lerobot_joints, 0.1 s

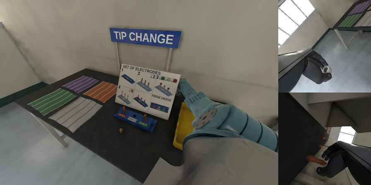R joints 26 55 18 34 110 -46 -149, 488 -765 61, 60 -62 -50, 75 66 8, 35, tips 15 22 124, 21 72 125, 4 72 125. L joints 45 72 -13 118 65 -90 36, 470 402 253, 0 0 -100, -99 -11 0, 22, tips 15 -28 124, 21 -65 125, 4 -64 125. Torso joints 296. Base. Head -49 37. Camera 130 -65 545, 52 -60 -61, -75 -66 0
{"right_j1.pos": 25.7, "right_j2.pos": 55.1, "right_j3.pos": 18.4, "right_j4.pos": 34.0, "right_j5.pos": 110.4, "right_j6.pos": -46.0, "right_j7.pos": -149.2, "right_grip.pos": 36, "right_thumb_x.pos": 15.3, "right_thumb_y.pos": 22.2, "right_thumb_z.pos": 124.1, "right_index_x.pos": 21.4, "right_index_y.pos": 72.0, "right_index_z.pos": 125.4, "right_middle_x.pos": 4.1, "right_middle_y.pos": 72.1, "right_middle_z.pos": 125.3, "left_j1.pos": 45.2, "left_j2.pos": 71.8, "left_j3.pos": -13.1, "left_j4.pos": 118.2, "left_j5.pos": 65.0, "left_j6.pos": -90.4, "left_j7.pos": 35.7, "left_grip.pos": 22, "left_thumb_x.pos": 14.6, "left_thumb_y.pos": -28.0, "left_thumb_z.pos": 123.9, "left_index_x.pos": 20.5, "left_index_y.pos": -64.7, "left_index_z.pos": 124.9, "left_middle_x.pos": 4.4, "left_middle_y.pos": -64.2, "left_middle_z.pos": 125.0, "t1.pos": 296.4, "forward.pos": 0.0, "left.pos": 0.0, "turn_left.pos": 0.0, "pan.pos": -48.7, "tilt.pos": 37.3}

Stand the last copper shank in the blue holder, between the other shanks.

{"right_j1.pos": 27.5, "right_j2.pos": 54.6, "right_j3.pos": 18.3, "right_j4.pos": 31.4, "right_j5.pos": 110.3, "right_j6.pos": -46.7, "right_j7.pos": -151.5, "right_grip.pos": 36, "right_thumb_x.pos": 15.4, "right_thumb_y.pos": 22.1, "right_thumb_z.pos": 124.1, "right_index_x.pos": 21.4, "right_index_y.pos": 72.1, "right_index_z.pos": 125.4, "right_middle_x.pos": 4.1, "right_middle_y.pos": 72.5, "right_middle_z.pos": 125.3, "left_j1.pos": 45.2, "left_j2.pos": 71.8, "left_j3.pos": -13.0, "left_j4.pos": 118.2, "left_j5.pos": 65.0, "left_j6.pos": -90.4, "left_j7.pos": 35.7, "left_grip.pos": 6, "left_thumb_x.pos": 15.7, "left_thumb_y.pos": -39.4, "left_thumb_z.pos": 120.8, "left_index_x.pos": 20.1, "left_index_y.pos": -57.9, "left_index_z.pos": 123.0, "left_middle_x.pos": 4.8, "left_middle_y.pos": -58.9, "left_middle_z.pos": 122.9, "t1.pos": 296.4, "forward.pos": 0.0, "left.pos": 0.1, "turn_left.pos": 0.0, "pan.pos": -48.7, "tilt.pos": 37.3}
